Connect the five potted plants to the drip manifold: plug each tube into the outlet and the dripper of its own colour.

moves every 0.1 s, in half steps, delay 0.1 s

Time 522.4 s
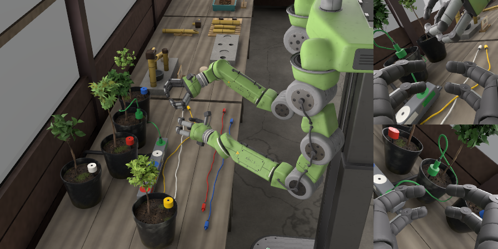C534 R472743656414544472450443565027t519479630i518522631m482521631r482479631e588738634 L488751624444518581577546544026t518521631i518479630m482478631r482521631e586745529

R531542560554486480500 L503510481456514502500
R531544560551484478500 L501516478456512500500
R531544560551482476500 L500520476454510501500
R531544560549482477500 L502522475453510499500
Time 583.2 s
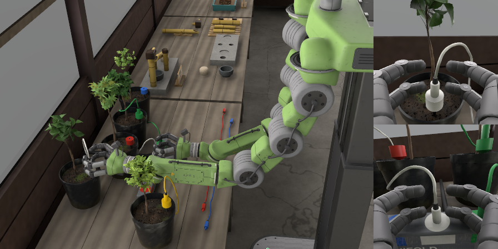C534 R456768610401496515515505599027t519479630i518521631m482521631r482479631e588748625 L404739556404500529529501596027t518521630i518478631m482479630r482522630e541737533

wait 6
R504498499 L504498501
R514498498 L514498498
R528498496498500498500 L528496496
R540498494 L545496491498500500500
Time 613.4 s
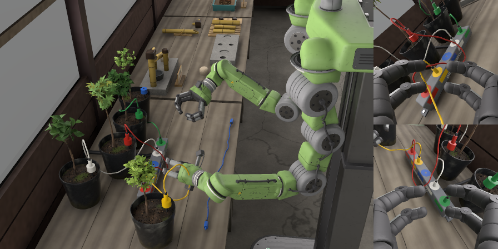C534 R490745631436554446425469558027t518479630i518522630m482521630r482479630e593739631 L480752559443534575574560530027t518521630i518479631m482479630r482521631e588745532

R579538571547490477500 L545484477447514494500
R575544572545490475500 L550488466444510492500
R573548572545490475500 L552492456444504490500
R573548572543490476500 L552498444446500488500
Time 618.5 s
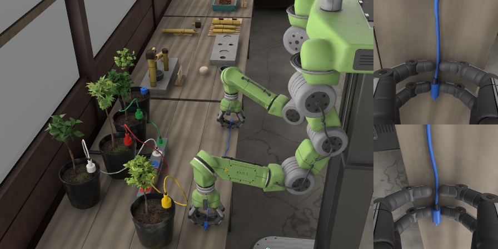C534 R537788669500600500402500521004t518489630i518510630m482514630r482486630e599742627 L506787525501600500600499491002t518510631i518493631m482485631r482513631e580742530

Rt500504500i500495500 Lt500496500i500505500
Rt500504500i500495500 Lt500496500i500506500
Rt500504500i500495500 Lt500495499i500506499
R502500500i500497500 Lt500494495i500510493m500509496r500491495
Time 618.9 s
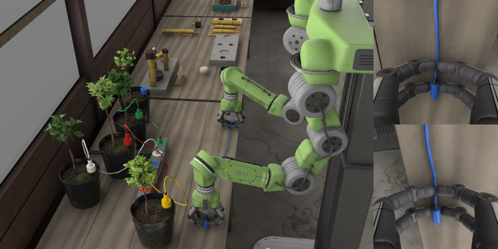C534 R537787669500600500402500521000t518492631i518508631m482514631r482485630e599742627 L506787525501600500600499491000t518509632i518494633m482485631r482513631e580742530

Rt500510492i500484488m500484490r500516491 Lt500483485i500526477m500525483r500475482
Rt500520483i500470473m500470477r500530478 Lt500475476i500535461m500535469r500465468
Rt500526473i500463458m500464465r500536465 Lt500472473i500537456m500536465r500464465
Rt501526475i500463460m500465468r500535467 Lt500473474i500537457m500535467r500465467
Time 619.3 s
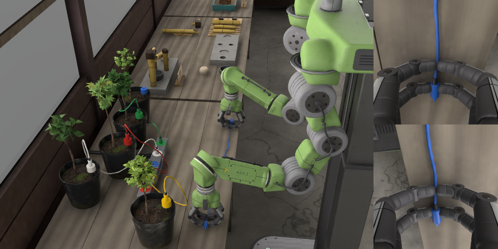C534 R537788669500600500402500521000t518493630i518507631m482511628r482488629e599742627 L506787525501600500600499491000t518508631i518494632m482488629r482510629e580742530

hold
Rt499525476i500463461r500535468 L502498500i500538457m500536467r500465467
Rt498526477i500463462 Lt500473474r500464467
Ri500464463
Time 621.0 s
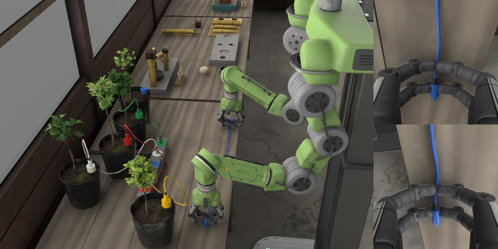C534 R537783669497600499403497523000t520495631i518507631m482511629r482488629e599741627 L506780525493600501599507491000t518506631i518494632m482488629r482510629e583741530

R483448507495510519500 L504408516511494531500
R461446510492518527500 L497404545522492537500
R439448513487524534500 L489414576532490540500
R423452515483526539500 L483434604539490535500
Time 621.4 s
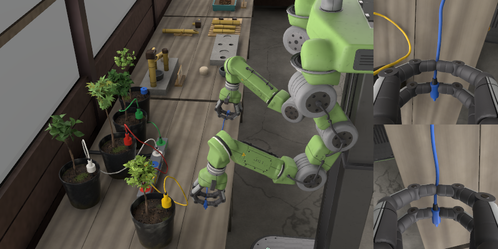C534 R529774671480598495408482534000t520495631i518507631m482511629r482488629e597739628 L505763534470595513595530499000t518507631i518494632m482488629r482510629e591739531

R419458516481526539500 L481456618546492528500
R419460516481528537500 L478476627554494522500
R421460514481526535500 L480488624557494520500
R425460513481524535500 L481498616557494516500
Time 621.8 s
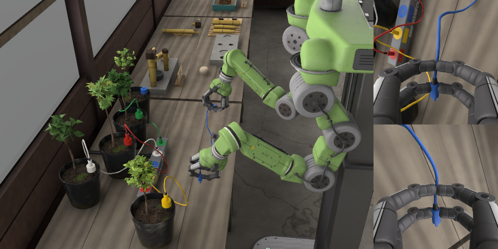C534 R509764674451587488425465556000t520495631i518507631m482511629r482488629e593739633 L499756563453576544588543520000t518506631i518494632m482488629r482510629e598740529

R431462512481522533500 L483504608555494514500
R435464512480522531500 L486508595553494514500
R435466514482522531500 L488508585551494515500
R437466513482520531500 L486508569549492515500
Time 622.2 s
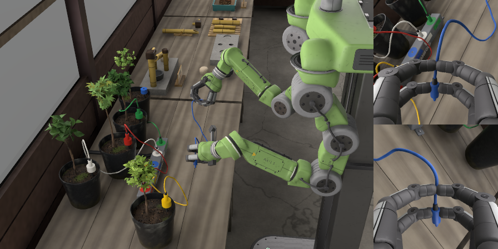C534 R495756677432572487443459571000t520495631i518507631m482511629r482488629e589739636 L496756583444552565583541539000t518506631i518494632m482488629r482510629e603742526

R437464513480520529500 L484510557548488513500
R435464512480520529500 L482512543546484513500
R435464512480520529500i500462458 L478512530544478514500
R435464512478520531500e483516511 L470514519540474512500e504502487
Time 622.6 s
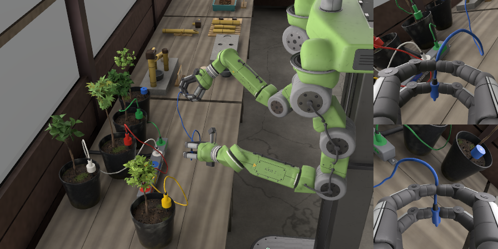C534 R482749680419557487459461582000t520495631i518507631m482511629r482488629e586739639 L491757591434527570574533558000t518506631i518494632m482488629r482510629e606743523

R431462514476520532500t499526474 L463516509538470511500t500472474
R429460514476522532500 L456516504536466509500
R429460514476522532500i500461458 L450518501533462507500
R429460512476520532500 L443520498531460504500t500472473
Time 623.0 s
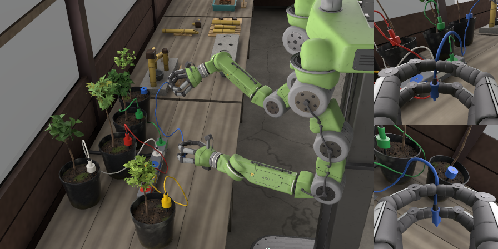C534 R467741683407536492480469593000t520495631i518507632m482511629r482488629e582741641 L482759592418506557557520580000t518506632i518494633m482488629r482510629e601746521

R429460512476520532500 L441516497529460504500i500540453
R425462513474522532500 L437514497527458502500
R423466513473524534500 L435514499522458501500
R427474513474524532500 L433512500516462496500
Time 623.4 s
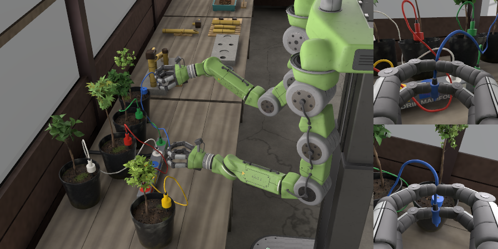C534 R451732687401514502500485599000t520495631i518507632m482511629r482488629e575740643 L468762591405496531531504595000t518506631i518494633m482488629r482510629e588749527

R435486510479520525500 L436508501509472493500
R448500506485516518500 L442504504503482493500
R462508502488514512500t498526473 L451502507499490494500
R479508497 L470500504
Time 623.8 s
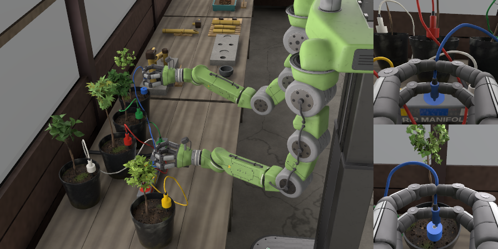C534 R440731689401501513513499599000t519495631i518507632m482511629r482488629e569739644 L456764592401499516516499599000t518506631i518494633m482488629r482510629e577749535

R493502497498504502500t499526473 L488498500500498498500
hold
Rt500527474
Rt499527473
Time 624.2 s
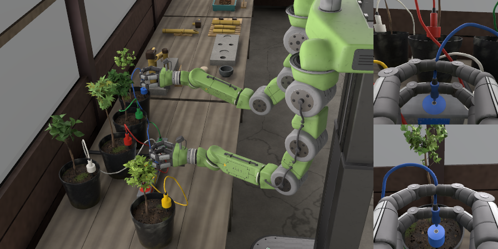C534 R439732689401500515515500599000t519495632i518507632m482511629r482488629e568739644 L454764592401500515515500599000t518506631i518494633m482488629r482510629e576748536

Ri500462456
R499498496
Ri500462457
R501496496
hold
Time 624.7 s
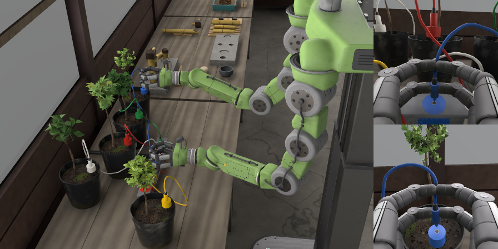C534 R438732689401500515515500599000t519495632i518507632m482511629r482488629e568739644 L454764592401500515515500599000t518506631i518494633m482488629r482510629e576748536

hold
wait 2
R502504500498500498500 L504500497499500504500
R500510502494500499500 L504502499499502506500
R502512502 L504504499
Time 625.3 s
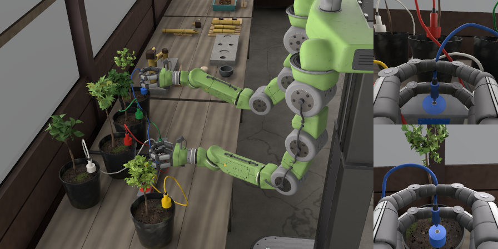C534 R438732689401501515515501599000t519495632i518507632m482511629r482488629e568739644 L454764592401499516516501599000t518506631i518494633m482488629r482510629e576749536

R502508500 L502504498500500502500
R502508498 L502506498
R502510498 L502510500
R502514498 L502514500
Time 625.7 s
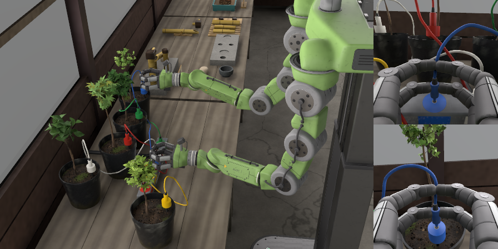C534 R438735689401501515515503599000t519495632i518507632m482511629r482488629e568740644 L454765592401497516516501599000t518506631i518494633m482488629r482510629e576749536

R502514498500500498500 L502516498
R500514498
L502512500
hold
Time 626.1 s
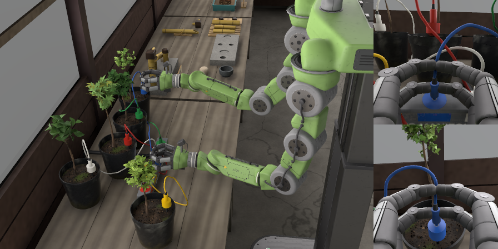C534 R438736689401501515515503599000t519495632i518507632m482511629r482488629e568740644 L454766592401496516516500599000t518506631i518494633m482488630r482510630e575749537

hold
hold
R500520498 L502518498
R500530498 L502528498
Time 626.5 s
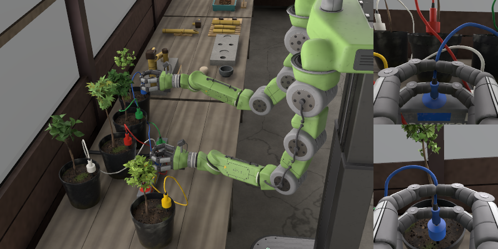C534 R438736689401501515515503599000t519495632i518507632m482511629r482488629e568740644 L454767592401497516516500599000t518506631i518494633m482488630r482510630e575749537

R500538498 L504536497
R498544498 L502542500
R496546499 L500546498
R494540499 L500540498
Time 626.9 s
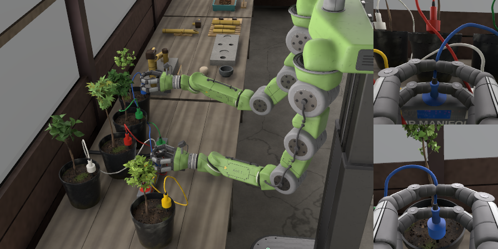C534 R439738689401500515515502599000t519495632i518507632m482511629r482488629e567740644 L454768592401495516516500599000t518506631i518494633m482487630r482509630e573748538

hold
R493538497 L502536498
R495524497 L502522498
R498510498 L502508498
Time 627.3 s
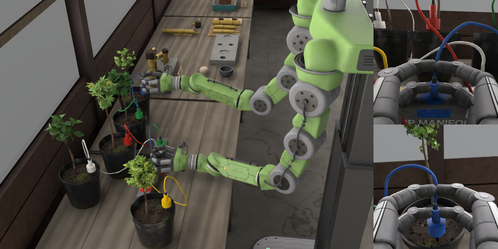C534 R439738689401500515515503599000t519495632i518507632m482511629r482488629e567740644 L454768592401495516516500599000t518506631i518494633m482487630r482509630e573748538

R498506498 L502506498
L502506498
hold
hold
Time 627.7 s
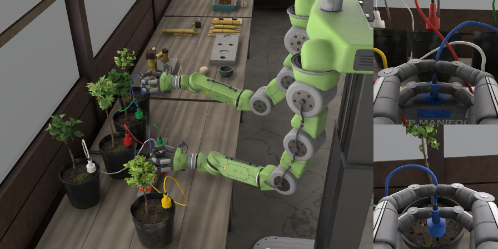C534 R438738689401502515515503599000t519495632i518507632m482510629r482488629e568740644 L454768592401497516516501599000t518506631i518494633m482487630r482509630e575749537

R499500496 L502498498
R499492494 L502492498
R499490494
L502490498
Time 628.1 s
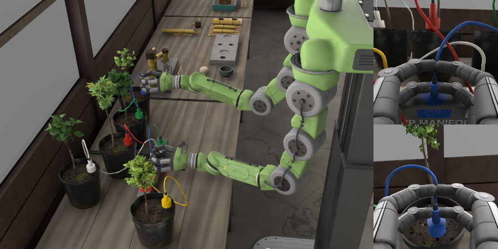C534 R438738689401503515515503599000t519495632i518507632m482511629r482489629e569740644 L454768592401498516516501599000t518506631i518494633m482487630r482509630e575749537

hold
L502492498
R501496494 L502496498
R501502496 L502502498
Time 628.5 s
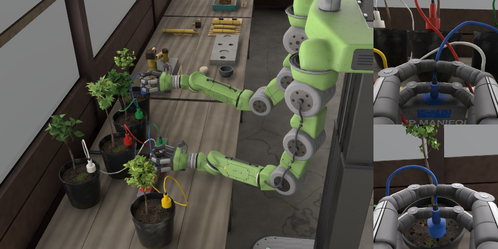C534 R438738689401503515515503599000t519495632i518507632m482511629r482489629e569740643 L454768592401498516516501599000t518506631i518494633m482488630r482509630e575749537

hold
R497502494r500536467
hold
hold
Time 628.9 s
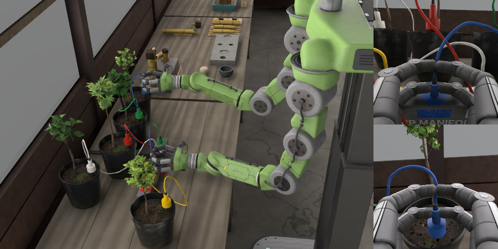C534 R439737689401502515515503599000t519495632i518507632m482511629r482489629e569740643 L454768592401497516516501599000t518506631i518494633m482487630r482509630e575749537

hold
hold
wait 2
L502504498
R495502497 L501506496
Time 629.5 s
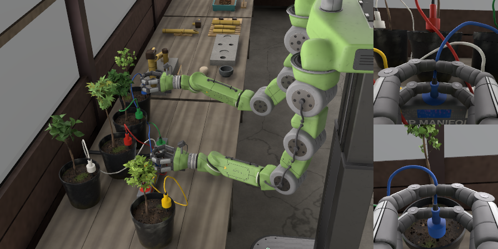C534 R439738689401502515515503599000t519495632i518507632m482511629r482489629e569740643 L454768592401497516516501599000t518506631i518494633m482488630r482509630e575749537

hold
hold
R500500498500500500500 L500500498500500500500r500463463
hold
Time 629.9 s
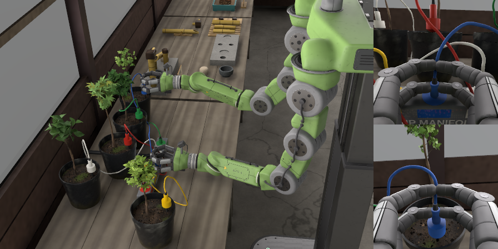C534 R439738689401502515515503599000t519495632i518507632m482511629r482489629e569740643 L454768592401497516516500599000t518506631i518494633m482488630r482510630e575749537

hold
hold
hold
R495500497t500520480i500468468m500470476r500530476 Lt501479480i500534465m500532473r500469473
R493502497t500500493i500491489m500491493r500510493 Lt501499493i500511486m500512491r500491491
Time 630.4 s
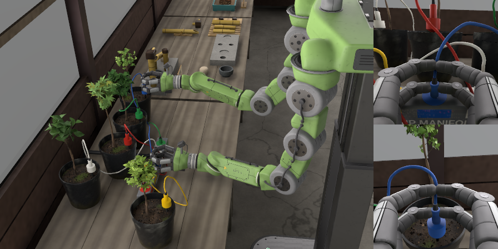C534 R439738689401503515515503599000t519494632i518507632m482511629r482488629e569740643 L454768592401497516516500599000t518506631i518494633m482488630r482510630e575749537

R493502495500500502500t500482499i500516498m500512501r500488501 Lt501517499i500484497m500489500r500513500
Rt499478501i500523499m500518502r500483502 Lt500522501i500477498m500484501r500518501
Rt499477503i500526501m500520502r500481502 Lt500523503i500473500m500482501r500520501
Rt500490502i500514502m500513502r500489502 Lt500511502i500485501m500488501r500512501
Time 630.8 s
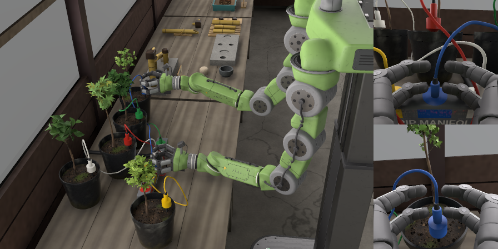C534 R438738689401502515515503599035t518473632i518524630m482525630r482475630e568740643 L454768592401497516516500599034t518527631i518476630m482475630r482524630e575749537

Rt500498500i500504500m500504500r500497500 Lt500504501i500499500m500501500r500499500
Rt500502499m500499500 Lt500494500i500519494m500517494r500482494
Ri500498500 Lt500482494i500533483m500532483r500468483
Rt500501499m500498500r500501500 Lt500473486i500538472m500537472r500463472
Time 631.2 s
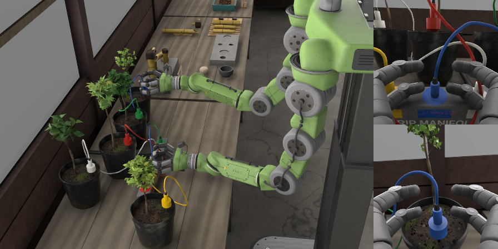C534 R438738689401502515515503599041t518471631i518529630m482529630r482472630e569740643 L454768592401497516516500599021t519524631i518487625m482486625r482513625e575749537

Lt500479486i500528483m500528483r500472483
Lt500492495i500510502m500525487r500475487
Lt500515507i500471519m500488506r500512506
Lt500519507i500467519m500481505r500520505
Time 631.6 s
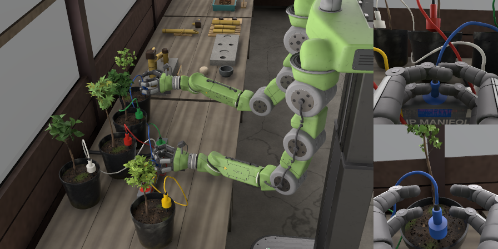C534 R438738689401502515515503599040t518472631i518528630m482528630r482472630e569740643 L455768592401497516516501599000t519515628i518501618m482486628r482513628e575749537

Li500466516m500478504r500524504
Li500480508m500488502r500513502
Lm500499499r500502499
Li500495502r500496499
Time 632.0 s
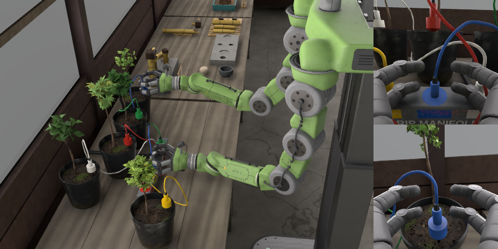C534 R438738689401502515515503599040t518472631i518528630m482528630r482472630e569740643 L454768592401497516516500599038t518528631i518474630m482469631r482531631e575749537

Lm500503499
hold
R510498497 L514500496
R521498495500498500500 L529502494500500498500
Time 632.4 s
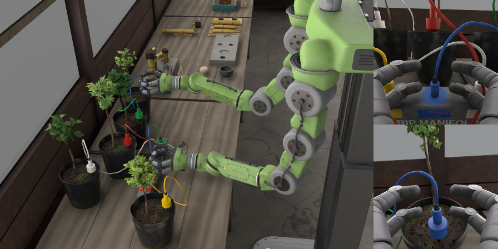C534 R439738689401502515515503599040t518472631i518528630m482528630r482472630e569740643 L455768592401497516516500599040t518528631i518472631m482472631r482528631e575749536

R544496494 L547502489501500496500
R561492489500496498500 L557496490501498496500
R573482487499492494500 L545482489501494496500
R577468489498490488500 L523462495501492494500
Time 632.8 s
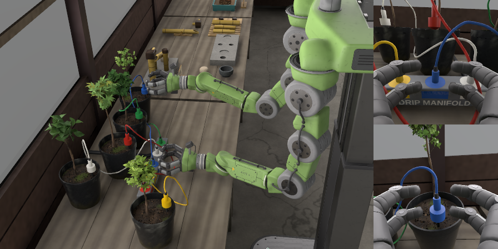C534 R450737687401504512512503599040t518472631i518528630m482528630r482472630e578743640 L464767590401500514514499599040t518528631i518472631m482472631r482528631e582749531

R562458497497488480500 L529442494501494490500
R540454508496490472500 L553432490502496484500
R525450519497496468500 L579448486500502476500
R524450523497504466500 L591472485498508470500
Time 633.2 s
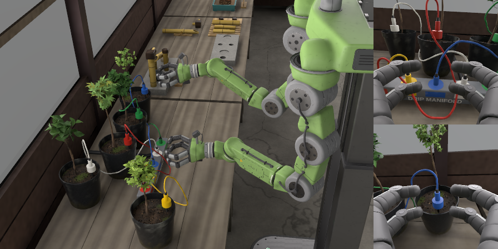C534 R459729688402521505506504600040t518472631i518528630m482528630r482472630e580739641 L474756588401512512512497599040t518528631i518472631m482472631r482528631e589747524

R521454519497508468500 L583498474495510466500
R518462514498510472500 L565514464491508467500
R514470510499510478500 L545520459490504471500
R511478506500508484500 L528518457491500479500
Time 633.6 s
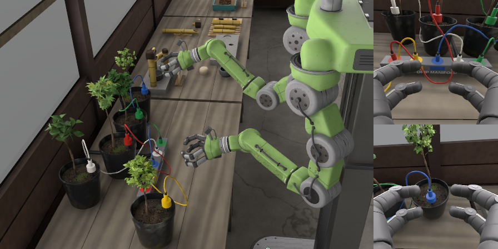C534 R463721692410541512514503599040t518472631i518528630m482528630r482472630e575733645 L489759581408536516517500599040t518528631i518472631m482472631r482528631e597743514

R507486503 L514512470496498488500
hold
L502500498500500498500
R502498500500500500500
